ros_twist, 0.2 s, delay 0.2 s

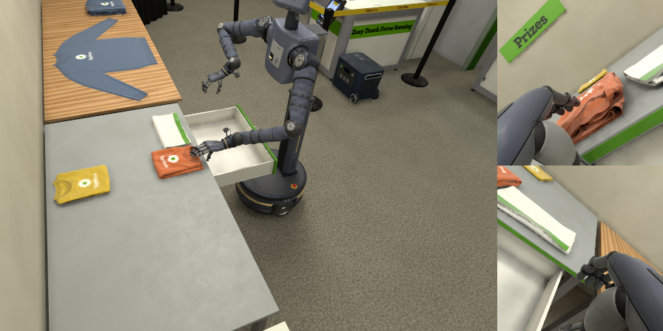R 424 -183 917, 25 -1 -97, 97 0 25, 65, tips 15 7 125, 21 87 125, 4 87 125, -13 87 122, -28 89 109. L 634 237 812, 66 -1 -75, -75 1 -66, 96, tips 15 11 123, 21 -104 125, 4 -105 126, -13 -106 122, -27 -101 104. Base. Camera 1016 1497 2026, -34 -63 -69, -91 40 8

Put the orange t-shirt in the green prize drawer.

right_twist: {linear: {x: 0.000, y: 0.000, z: 0.000}, angular: {x: 0.00, y: 0.00, z: 0.00}}
right_gripper: {position: 0.065}
right_thumb: {thumb_x: 0.000, thumb_y: 0.000, thumb_z: 0.000}
right_index: {index_x: 0.000, index_y: 0.000, index_z: 0.000}
right_middle: {middle_x: 0.000, middle_y: 0.000, middle_z: 0.000}
right_ring: {ring_x: 0.000, ring_y: 0.000, ring_z: 0.000}
right_little: {little_x: 0.000, little_y: 0.000, little_z: 0.000}
left_twist: {linear: {x: 0.013, y: 0.000, z: -0.020}, angular: {x: 0.00, y: 0.00, z: 0.00}}
left_gripper: {position: 0.096}
left_thumb: {thumb_x: 0.000, thumb_y: 0.007, thumb_z: 0.000}
left_index: {index_x: 0.000, index_y: 0.000, index_z: 0.000}
left_middle: {middle_x: 0.000, middle_y: 0.000, middle_z: 0.000}
left_ring: {ring_x: 0.000, ring_y: 0.000, ring_z: 0.000}
left_little: {little_x: 0.000, little_y: 0.000, little_z: 0.000}
cmd_vel: {linear: {x: 0.000, y: 0.000}, angular: {z: 0.00}}
